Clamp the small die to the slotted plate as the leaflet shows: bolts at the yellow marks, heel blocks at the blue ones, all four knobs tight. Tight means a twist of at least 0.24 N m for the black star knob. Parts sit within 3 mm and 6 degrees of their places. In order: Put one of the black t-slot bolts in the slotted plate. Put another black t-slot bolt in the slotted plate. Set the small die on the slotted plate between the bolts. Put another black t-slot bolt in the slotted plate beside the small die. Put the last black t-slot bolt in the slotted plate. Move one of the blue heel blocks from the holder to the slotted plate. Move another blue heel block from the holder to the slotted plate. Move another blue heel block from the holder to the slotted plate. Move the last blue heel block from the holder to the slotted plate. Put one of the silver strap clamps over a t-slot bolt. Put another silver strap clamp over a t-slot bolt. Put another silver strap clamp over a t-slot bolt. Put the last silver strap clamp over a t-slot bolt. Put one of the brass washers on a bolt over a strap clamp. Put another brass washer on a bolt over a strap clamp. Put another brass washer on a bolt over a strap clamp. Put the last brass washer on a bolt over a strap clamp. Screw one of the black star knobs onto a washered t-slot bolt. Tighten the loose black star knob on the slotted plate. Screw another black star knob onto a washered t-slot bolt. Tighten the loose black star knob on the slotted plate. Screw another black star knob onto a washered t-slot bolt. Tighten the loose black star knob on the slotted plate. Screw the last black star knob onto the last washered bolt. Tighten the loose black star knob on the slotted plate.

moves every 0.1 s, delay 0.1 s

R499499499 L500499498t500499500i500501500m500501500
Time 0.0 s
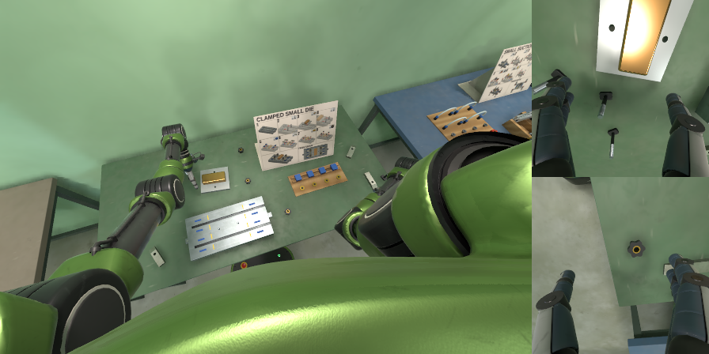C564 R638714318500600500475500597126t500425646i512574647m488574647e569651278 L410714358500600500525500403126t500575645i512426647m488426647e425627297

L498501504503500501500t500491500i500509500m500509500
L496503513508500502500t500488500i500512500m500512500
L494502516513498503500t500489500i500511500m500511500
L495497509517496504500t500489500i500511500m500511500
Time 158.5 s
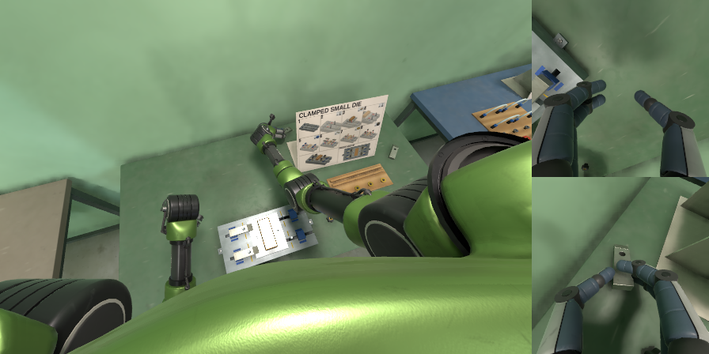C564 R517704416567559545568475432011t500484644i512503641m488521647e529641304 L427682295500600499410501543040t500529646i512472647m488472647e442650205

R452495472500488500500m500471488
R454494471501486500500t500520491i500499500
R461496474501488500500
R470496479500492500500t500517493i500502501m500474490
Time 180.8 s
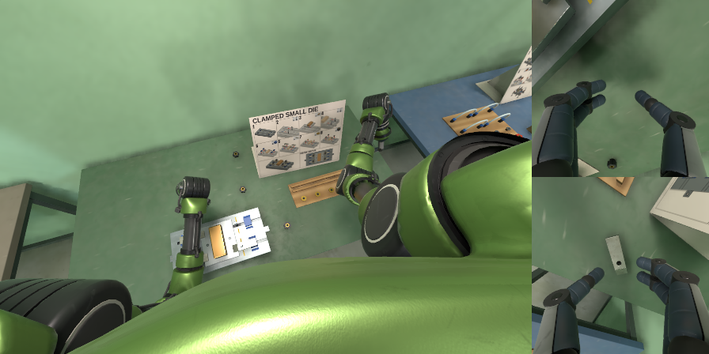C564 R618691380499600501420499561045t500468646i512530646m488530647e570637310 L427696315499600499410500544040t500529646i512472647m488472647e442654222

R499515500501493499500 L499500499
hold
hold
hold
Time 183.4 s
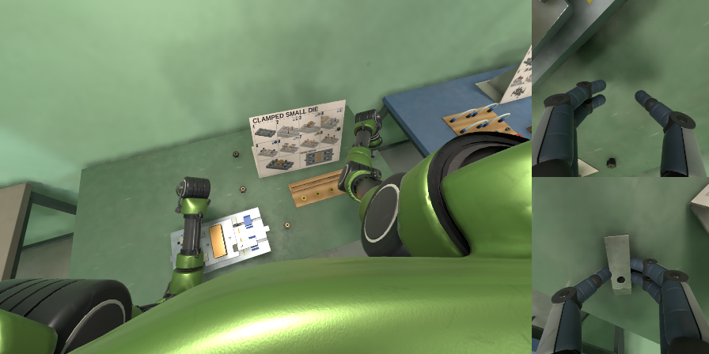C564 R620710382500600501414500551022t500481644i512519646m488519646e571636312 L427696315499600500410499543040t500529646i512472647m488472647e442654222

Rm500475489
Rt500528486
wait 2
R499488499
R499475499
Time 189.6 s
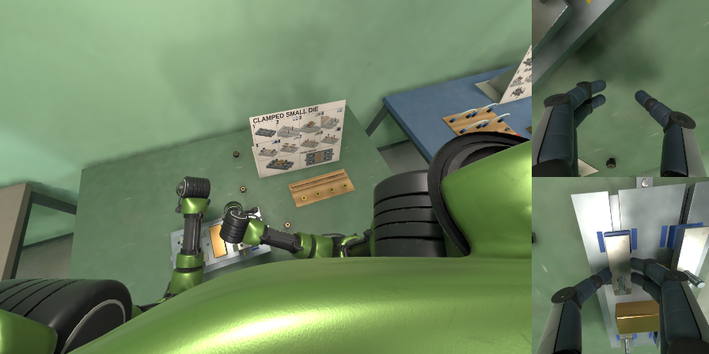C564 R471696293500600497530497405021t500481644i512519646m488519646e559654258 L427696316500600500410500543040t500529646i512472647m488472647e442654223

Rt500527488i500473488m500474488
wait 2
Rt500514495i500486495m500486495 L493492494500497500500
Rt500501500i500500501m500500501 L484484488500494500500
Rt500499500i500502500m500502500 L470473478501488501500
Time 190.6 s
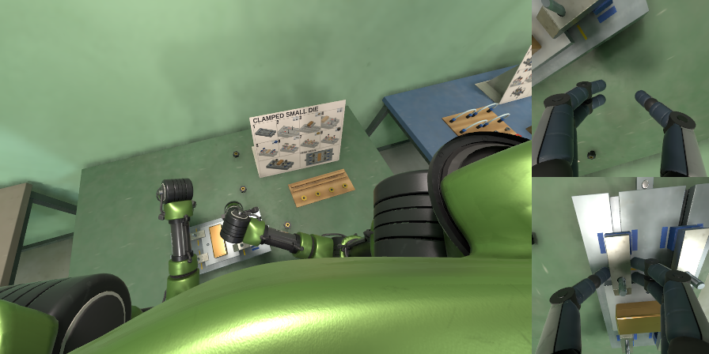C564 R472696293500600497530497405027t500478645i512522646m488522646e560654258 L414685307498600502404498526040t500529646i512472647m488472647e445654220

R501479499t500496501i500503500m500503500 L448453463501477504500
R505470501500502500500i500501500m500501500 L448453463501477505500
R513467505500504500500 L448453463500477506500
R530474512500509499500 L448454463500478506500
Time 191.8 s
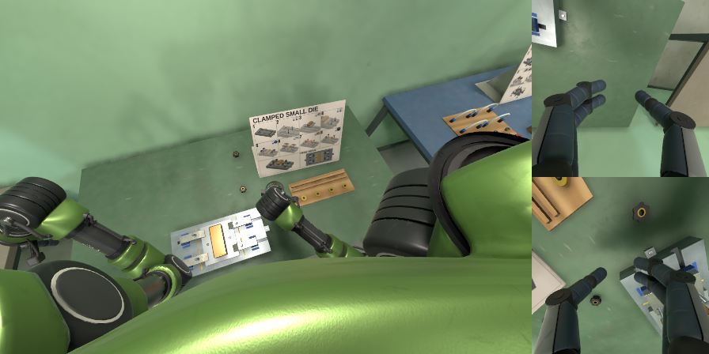C564 R509686309499600498480498402037t500472645i512527646m488527646e573650243 L358636268479598497413479455040t500529646i512472647m488472647e427653245

R566513527502534498500 L447453463497487507500
R563515526501532498500 L447453463497488507500
R557518524501529498500 L447453463497489506500
R543520518501521498500 L448453463498490505500
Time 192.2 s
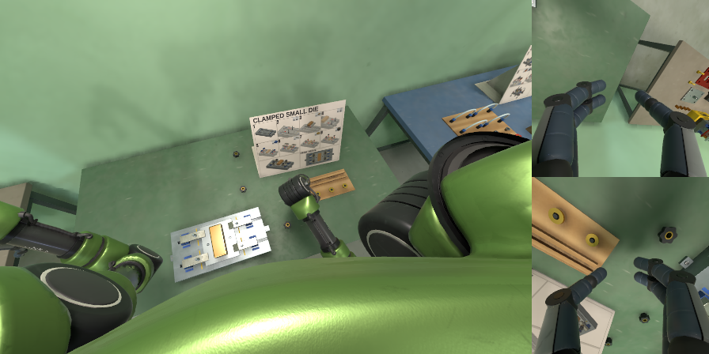C564 R532691319499600499443499418037t500472645i512527646m488527646e567649232 L339620256472596491423472443040t500529646i512472647m488472647e407646251

R528520512501514498500 L448452463498491505500
R514514505 L449453463498491505500
L449454463498492504500
L450459464499492503500
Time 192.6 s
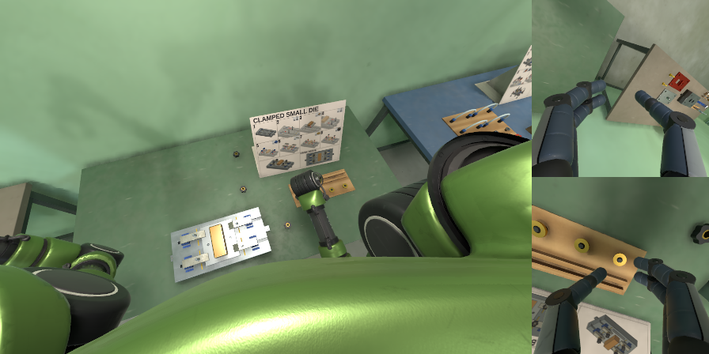C564 R544697324500600499428500431037t500472645i512527646m488527646e560649231 L320604243469594485432467435040t500529646i512472647m488472647e386634251

R502500499501500500500 L453467466499493503500
L464483473499495503500
L476497482
R501500500 L489504491
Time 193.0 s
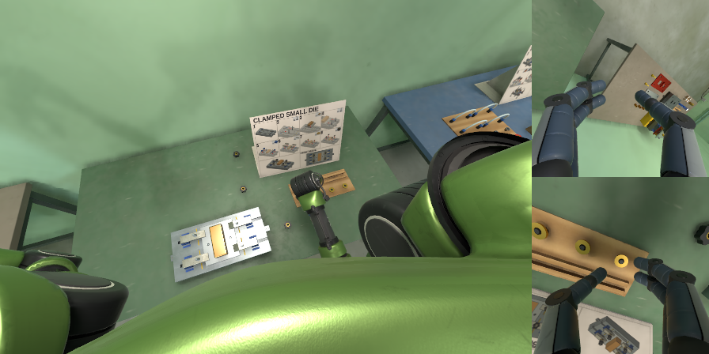C564 R544698324501600500428501431037t500472645i512527646m488527646e561649231 L303592231468593481439465429040t500529646i512472647m488472647e373622246

hold
hold
hold
hold
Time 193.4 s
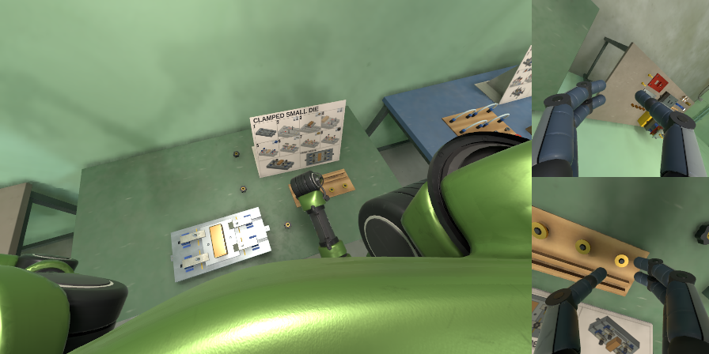C564 R544698324500600500427501431037t500472645i512527646m488527646e560649231 L300593229467592480439463429040t500529646i512472647m488472647e372622245

hold
hold
R502500500 L503499499
L503499499
hold
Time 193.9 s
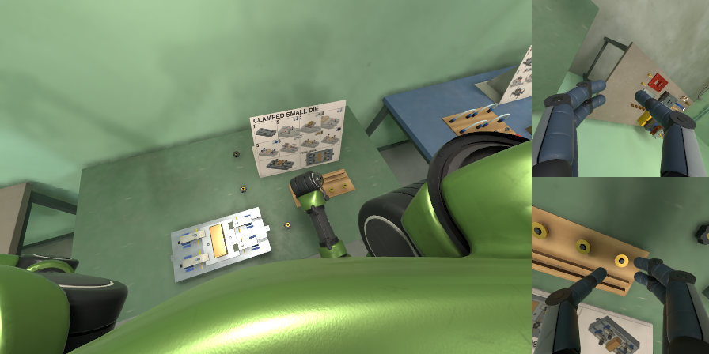C564 R544698324501600500428501431037t500472645i512527646m488527646e561649231 L300593229467592480439463429040t500529646i512472647m488472647e373622245

hold
L501499499500499500500
hold
R501506499
R501516499 L502499499
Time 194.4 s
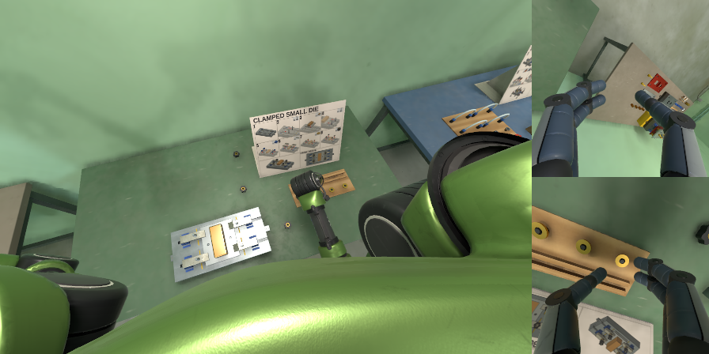C564 R544698324501600500427501431037t500472645i512527646m488527646e560649231 L300593229467592480440463429040t500529646i512472647m488472647e372622245

R500524499500500501500t500501500i500499500
R500527499t500504499i500496499m500497499
R501521500t500501500i500499500m500499500
R501512499t500504499i500496499m500496499
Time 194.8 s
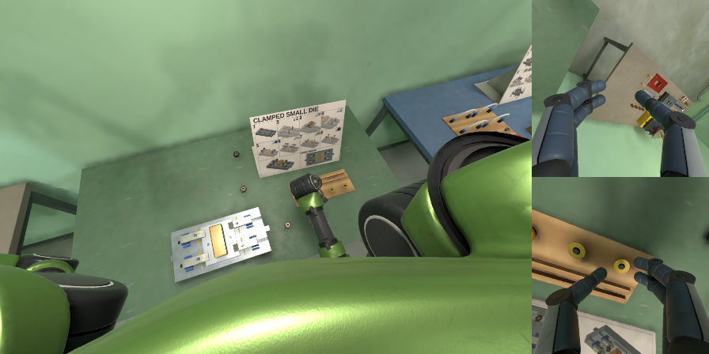C564 R544705324500600500427500431036t500473645i512526646m488526646e560649231 L300593229467592480440463429040t500529646i512472647m488472647e373622245

Rt500501501i500499501m500498501
R501501499t500502500i500498500m500499500
Rt500501501i500498501m500499501
Rt500504500i500495500m500496500
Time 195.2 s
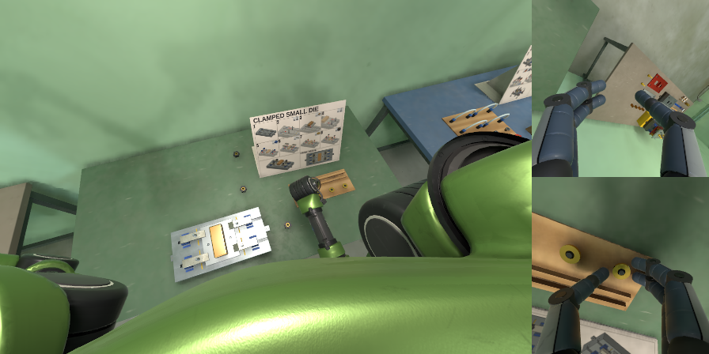C564 R544708324500600500427500431030t500476645i512523646m488524646e561649231 L300593229467592480440463429040t500529646i512472647m488472647e373622245

hold
Rt500505500i500495500m500495500
Rt500504500i500495500m500495500
Rt500504500i500495500
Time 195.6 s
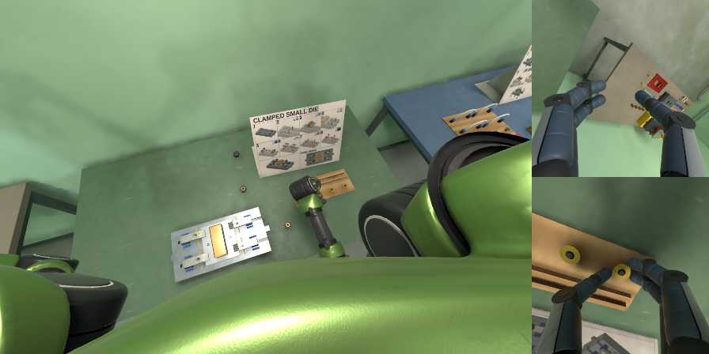C564 R544708324500600500427500431021t500480645i512518647m488519646e560649231 L300593229467592480440463429040t500529646i512472647m488472647e373622245

Rt500505500i500495500m500495500
Rt500499500i500498500m500495500
Rt500501499i500498499m500499499
Rt500506498i500495498m500497498
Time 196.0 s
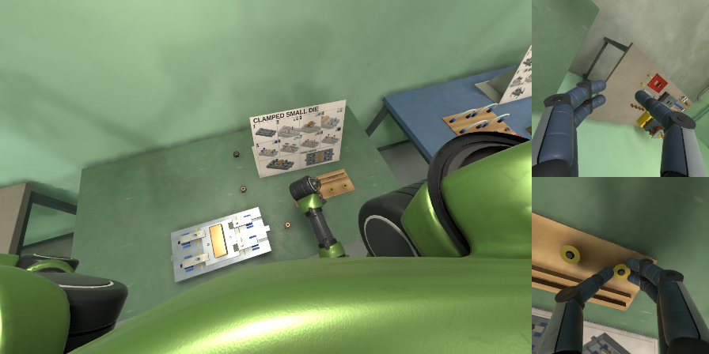C564 R544708324500600500427500431017t500481646i512515647m488516647e560649231 L300593229467592480440463429040t500529646i512472647m488472647e373622245

Rt500511496i500493497m500495497
Rt500508497i500495498m500496498
Ri500494498m500495499
hold
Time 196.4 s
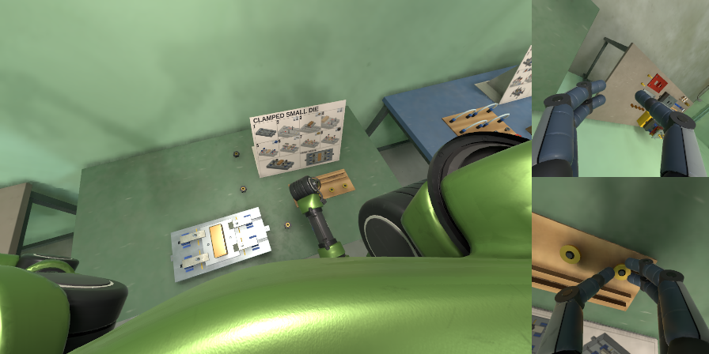C564 R544708324500600500427500431014t500484645i512515646m488516646e560649231 L300593229467592480440463429040t500529646i512472647m488472647e373622245

hold
R501489499t500507498i500493498m500494498
R500477499500499500500
R494465497500496500500
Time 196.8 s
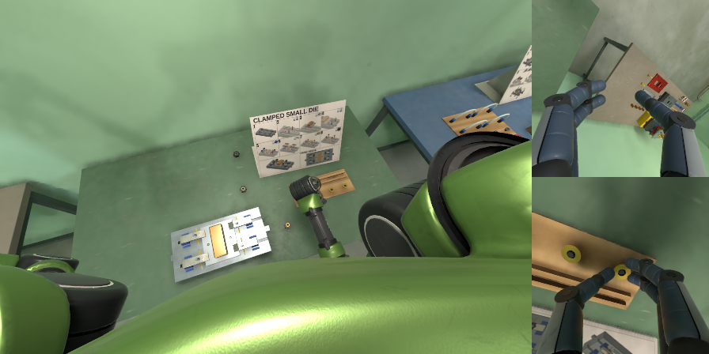C564 R544706324500600500428500431014t500484644i512515647m488516646e560649231 L300593229467592480440463429040t500529646i512472647m488472647e373622245

R484461493500492500500m500494498
R466463485500484500500i500493497
R450468478499475500500t500509497i500492497m500493498
R439476473499469500500
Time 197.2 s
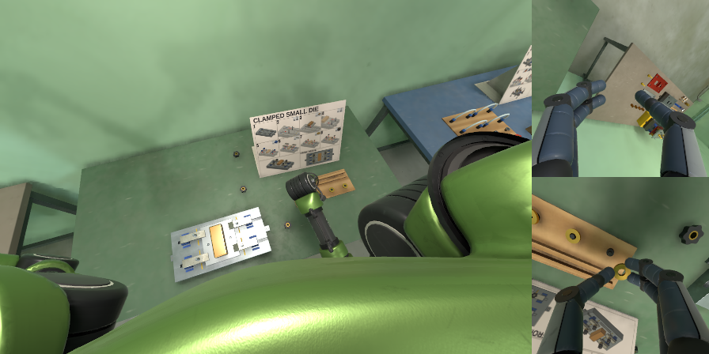C564 R536693321500600501437501422014t500484645i512515646m488516646e564649231 L300593229467592480440463429040t500529646i512472647m488472647e373622245

R435481471499467501500
R433486471499467501500m500493497
R432488471499467501500
R431490470499469501500
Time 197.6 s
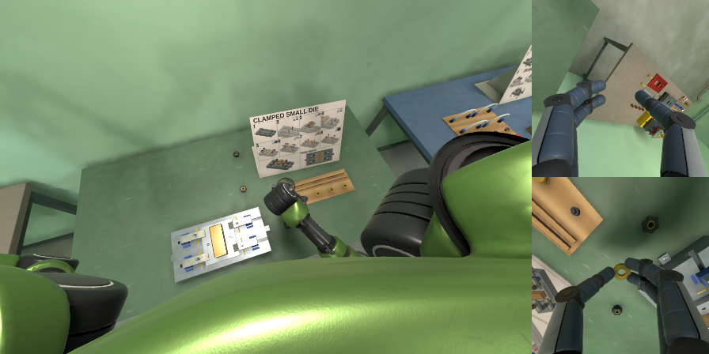C564 R513686312501600500472500404014t500484645i512514646m488516646e573649240 L300593229467592480440463429040t500529646i512472647m488472647e372622245

R430490470499471501500
R430490470499473501500
R431491470499475501500
R433494470499478502500
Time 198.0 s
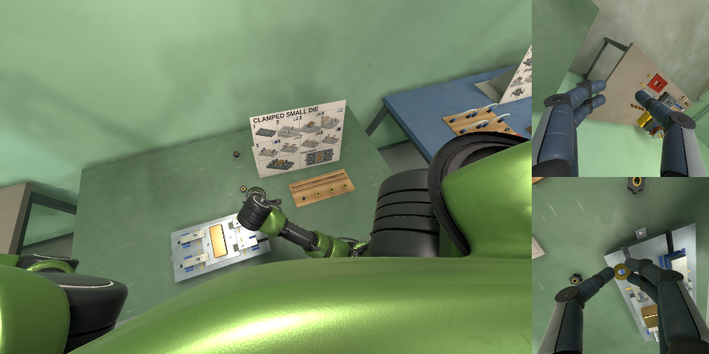C564 R488683301501600500507500400014t500484645i512514646m488516646e568653253 L300593229467592480440463429040t500529646i512472647m488472647e373622245

R438499472499482501500
R453506479499487501500
R469512486500492501500
R485511493
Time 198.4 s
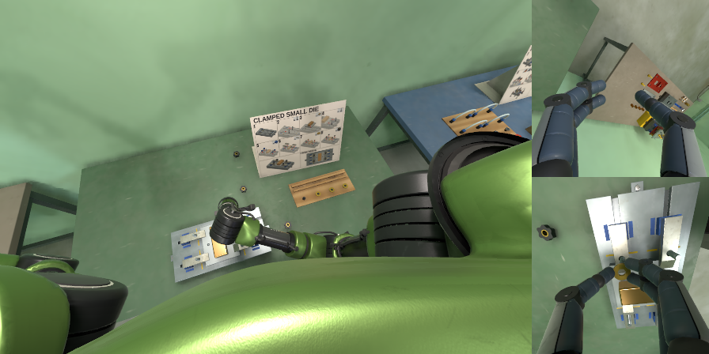C564 R469683293501600500527500404014t500484645i512514646m488516646e554655260 L300593229467592480440463429040t500529646i512472647m488472647e373622245

hold
hold
hold
hold
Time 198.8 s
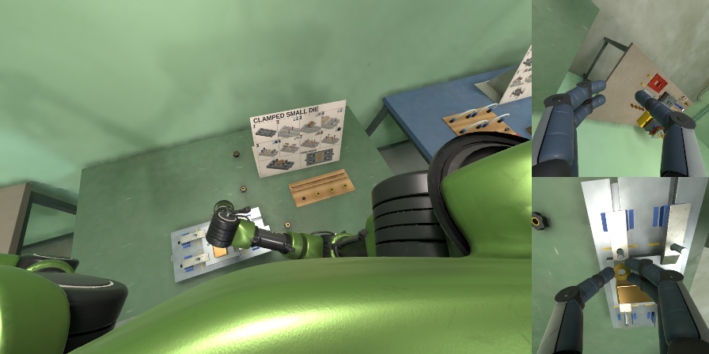C564 R466685291500600500529500404014t500484645i512514646m488516646e552655260 L300593229467592480440463429040t500529646i512472647m488472647e373622245

R504500501499500500500
R507500502498500500500
R510501502497500499500
R511502502
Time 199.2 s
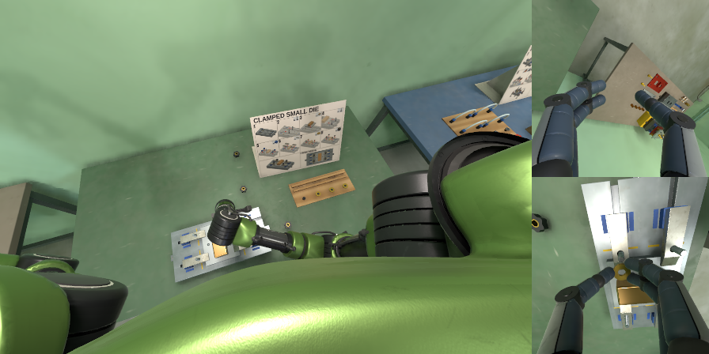C564 R467686292500600499529498404014t500484645i512514646m488516646e553655260 L300593229467592480440463429040t500529646i512472647m488472647e373622245

R509503502498499499500
R507503501
R504503500499500500500
R502504499
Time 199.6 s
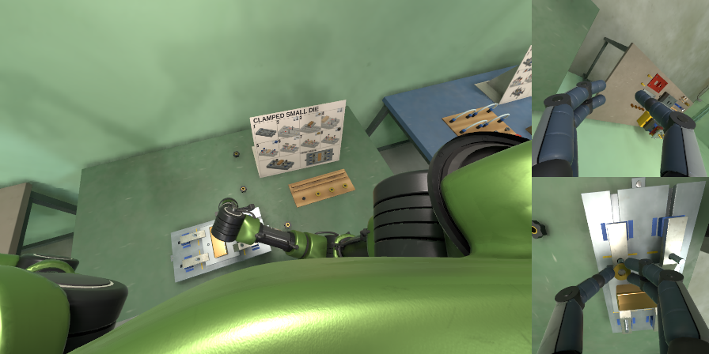C564 R469687293501600496530496405014t500484645i512514646m488516646e555655260 L300593229467592480440463429040t500529646i512472647m488472647e373622245

R502506499
R502508499
R502508500
R501509500
